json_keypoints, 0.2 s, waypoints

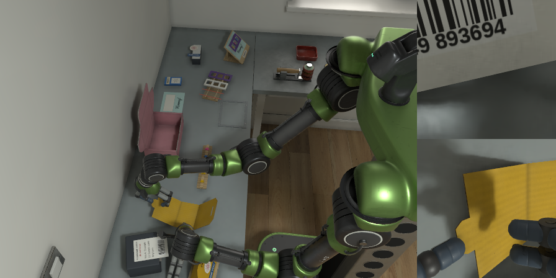R 656 -4 58, -24 2 -97, -97 9 24, 35, tips 0 -26 128, 12 26 131, -12 26 130. L 557 149 0, 23 2 -97, -3 -100 -3, 126, tips 0 101 128, 12 -102 129, -12 -102 129. Base. Camera 372 678 1300, 9 -63 -77, -99 -13 -1
{"right": {"points": [685.2, -7.3, 174.2, 682.7, -6.9, 51.2, 629.8, -1.9, 64.5], "thumb": [0.0, -26.0, 128.3], "index": [11.5, 25.8, 130.7], "middle": [-11.5, 26.0, 130.1]}, "left": {"points": [530.1, 146.3, 116.7, 555.5, 76.2, -2.4, 559.3, 222.1, 2.1], "thumb": [0.0, 101.4, 127.9], "index": [11.5, -102.0, 128.9], "middle": [-11.5, -102.0, 128.9]}, "base": [0.0, 0.0, 0.000]}

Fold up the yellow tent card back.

{"right": {"points": [682.5, -5.6, 173.5, 671.4, -4.6, 52.3, 633.1, -1.1, 62.4], "thumb": [0.0, -21.3, 126.9], "index": [11.5, 26.0, 130.0], "middle": [-11.5, 25.9, 130.2]}, "left": {"points": [531.6, 143.1, 110.4, 557.6, 78.4, -11.6, 560.0, 224.1, -0.8], "thumb": [0.0, 96.4, 131.7], "index": [11.5, -102.3, 128.6], "middle": [-11.5, -102.3, 128.6]}, "base": [-0.3, -0.2, 0.000]}
